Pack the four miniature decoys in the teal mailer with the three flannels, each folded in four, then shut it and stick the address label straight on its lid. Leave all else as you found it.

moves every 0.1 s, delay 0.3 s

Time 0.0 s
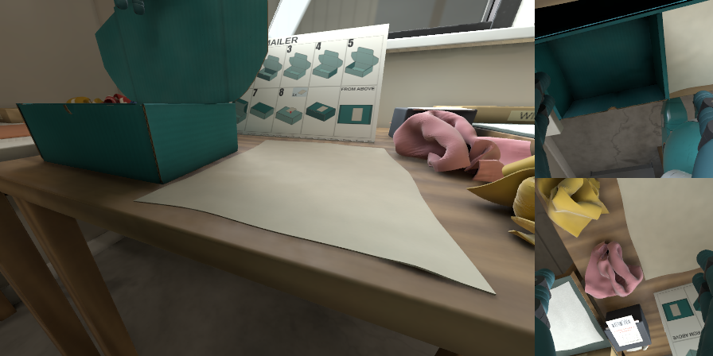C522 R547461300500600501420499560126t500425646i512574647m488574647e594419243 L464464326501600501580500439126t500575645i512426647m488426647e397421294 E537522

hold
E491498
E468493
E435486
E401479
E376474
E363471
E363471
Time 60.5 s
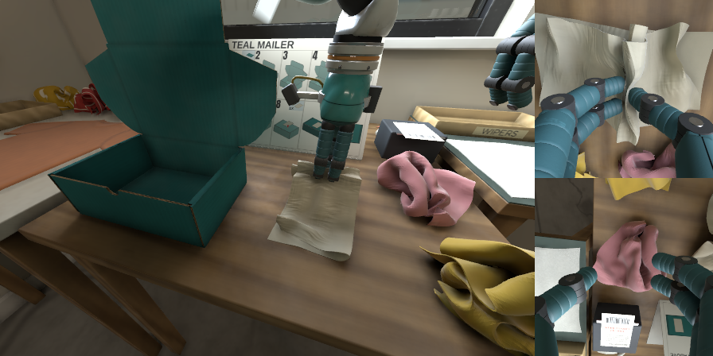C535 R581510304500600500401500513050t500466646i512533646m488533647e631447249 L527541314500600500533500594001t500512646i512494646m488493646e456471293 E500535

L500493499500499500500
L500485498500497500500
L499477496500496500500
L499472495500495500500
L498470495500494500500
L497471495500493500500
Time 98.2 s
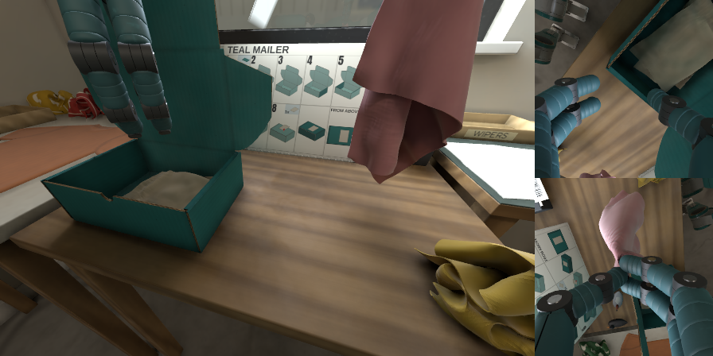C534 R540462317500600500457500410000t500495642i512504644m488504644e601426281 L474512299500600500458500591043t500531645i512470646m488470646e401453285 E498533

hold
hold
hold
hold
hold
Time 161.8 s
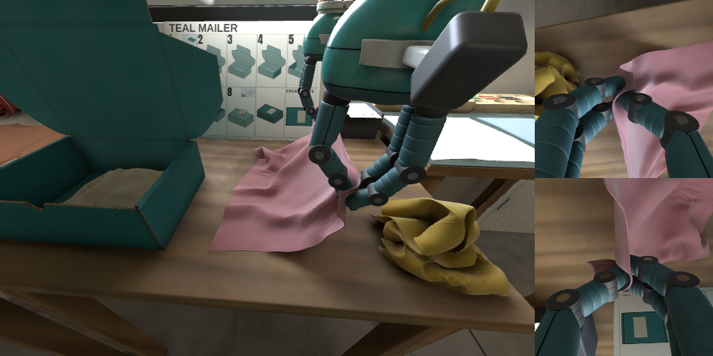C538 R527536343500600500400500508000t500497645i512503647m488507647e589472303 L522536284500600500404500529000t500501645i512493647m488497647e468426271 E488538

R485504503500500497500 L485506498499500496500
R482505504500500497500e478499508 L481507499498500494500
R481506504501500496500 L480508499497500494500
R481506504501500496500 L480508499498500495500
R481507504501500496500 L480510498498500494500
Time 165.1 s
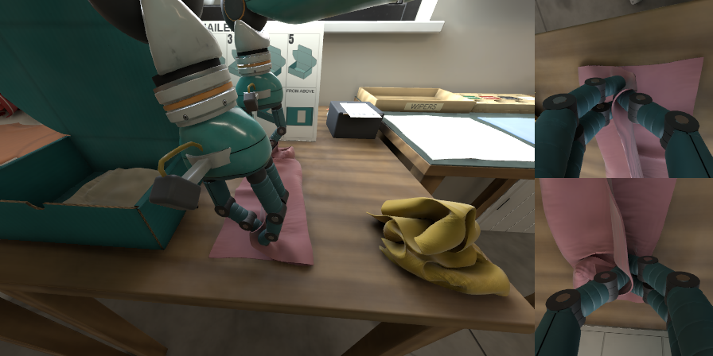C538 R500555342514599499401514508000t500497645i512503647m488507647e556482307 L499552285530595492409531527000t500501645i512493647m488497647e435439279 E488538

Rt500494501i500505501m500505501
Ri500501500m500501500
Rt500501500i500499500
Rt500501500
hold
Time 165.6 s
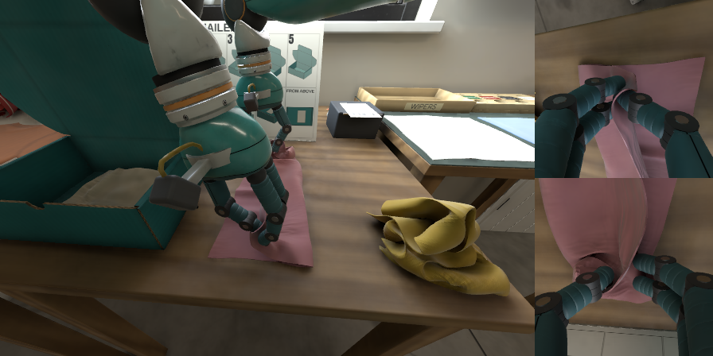C538 R500555342514599499401514508018t500481645i512517647m488516647e556482307 L499552285530595491409531527000t500501645i512493647m488497647e435439279 E488538

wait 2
R500496501500497501500
R500492502500494502500
R501487504500491504500
R501484505500489505500t500496500i500504500m500504500
R502484505500487504500t500493500i500507500m500507500
R502486504500486503500
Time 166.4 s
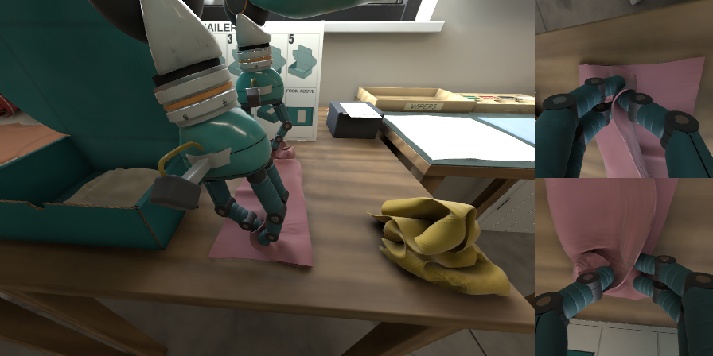C538 R500552343512599499401512502017t500483645i512516647m488516647e557482307 L499552285530595492409531527000t500501645i512493647m488497647e435439279 E488538

R502488503499486503500
R502489502499486502500e506491501
R502490501499485502500
R502490501499485502500
R502491501499486502500
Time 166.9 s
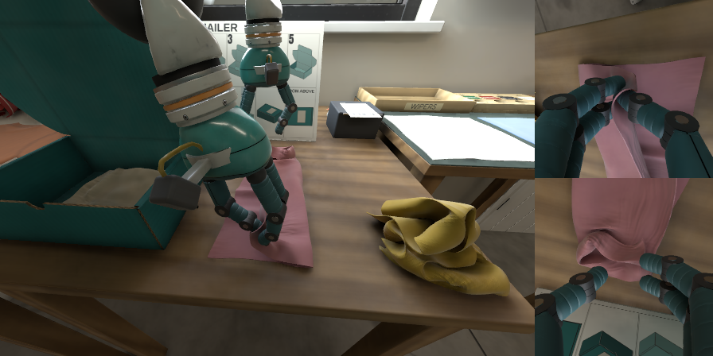C538 R501545345505600501403505478030t500476645i512523647m488523647e562478308 L499552285530595492409531527000t500501645i512493647m488497647e435439279 E488538

R502490502500486502500
R502491501500487502500
R502492501499488501500
R502495501499491501500
R501496501500494501500
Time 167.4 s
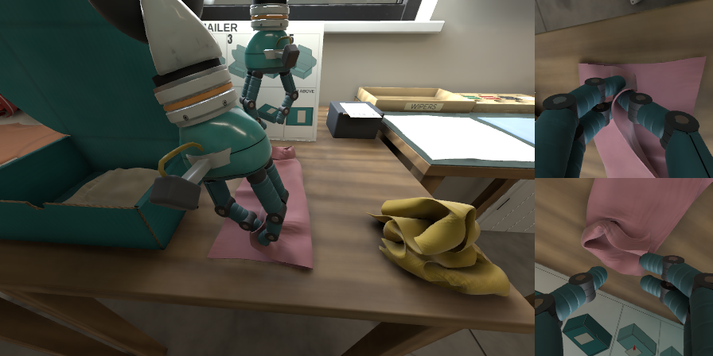C538 R502539346501600501412502452030t500476645i512523647m488523647e565475308 L499552285530595492409531527000t500501645i512493647m488497647e435439279 E488538

hold
R500499500500499500500
hold
hold
R500501500500504500500t500492500i500509500m500509500
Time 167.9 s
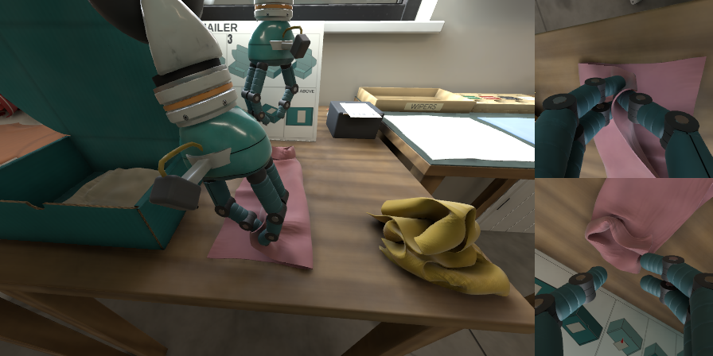C538 R503537346500600500419500442030t500476645i512523647m488523647e567474308 L499552285530595492409531527000t500501645i512493647m488497647e435439279 E488538

R499502499500509500500t500490500i500510500m500510500
R499503499500514500500
R499503499500517500500
R500503499500518500500
R500503498500518500500
R499502498500518500500e500498500
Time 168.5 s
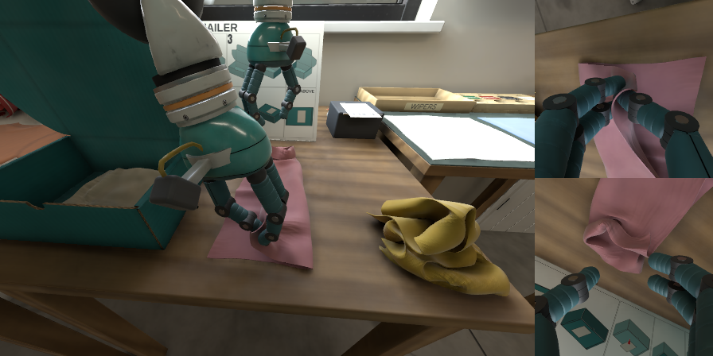C538 R502538346500600500412500452047t500467646i512531647m488531647e567474308 L499552285530595492409531527000t500501645i512493647m488497647e435439279 E488538

R499502498500518500500
R499502499500518500500
R500504499500518500500
R500503499500518500500
R500503498500518500500
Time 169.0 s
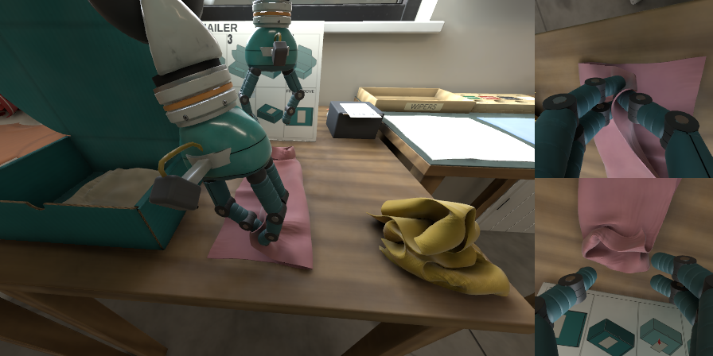C538 R502539345500600500401500484050t500466645i512533647m488533647e567474308 L499552285530595492409531527000t500501645i512493647m488497647e435439279 E488538

R499503498500518500500
R499503499499518500500
R500503499499518500500
R500503499500518499500
R499503499500518499500
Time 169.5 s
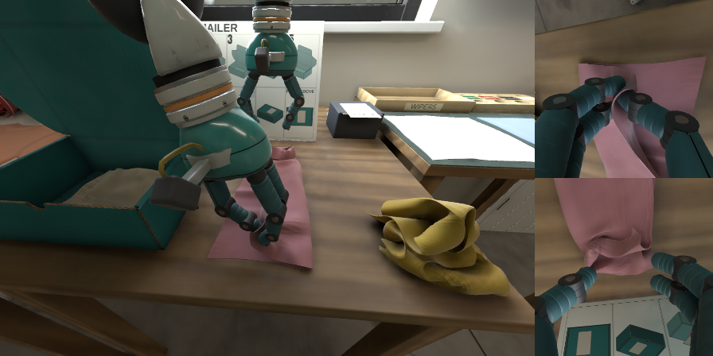C538 R502541344500600500402500518050t500466645i512533647m488533647e567476308 L499552285530595492409531527000t500501645i512493647m488497647e435439279 E488538

R499502499500518500500
R499503498500518500500
R499503498500517500500e501499500
R499503498500518500500
R500502499500518500500
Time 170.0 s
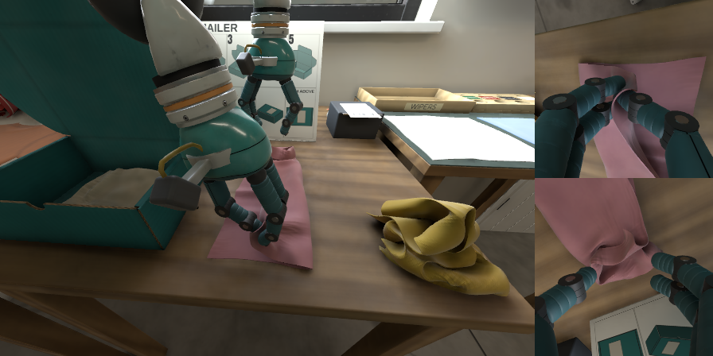C538 R501543344500600500415500552050t500466645i512533647m488533647e566478308 L499552285530595492409531527000t500501645i512493647m488497647e435439279 E488538

R500503499500518500500
R499503499500518500500
R499504498500518500500
R500504499500518500500
R500504499500518500500
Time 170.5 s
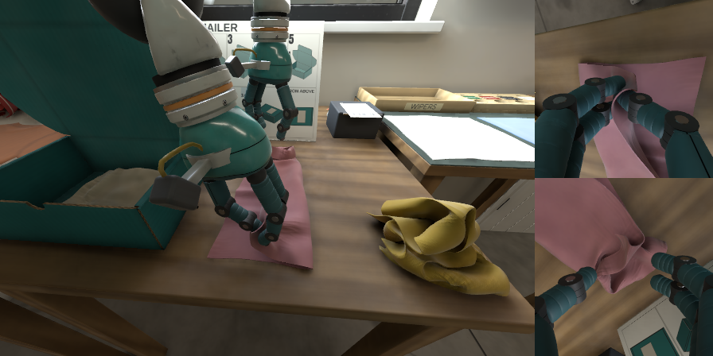C538 R501544343500600500434500575050t500466645i512533647m488533647e566478308 L499552285530595492409531527000t500501645i512493647m488497647e435439279 E488538

R499503499500518500500
R499504498500518500500
R499505498500518500500
R499508498500518500500
R499511498500517499500
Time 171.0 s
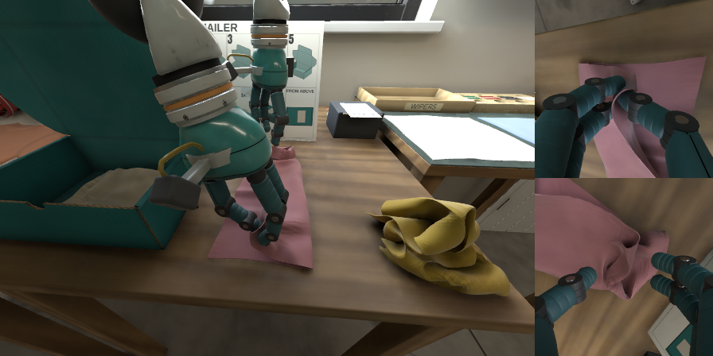C538 R501546342500600500463500593050t500466645i512533647m488533647e566481307 L499552285530595492409531527000t500501645i512493647m488497647e435439279 E488538

R499514498500515499500
R499516499500511500500e498505499
R499516499500506500500
R499514500
R500512500
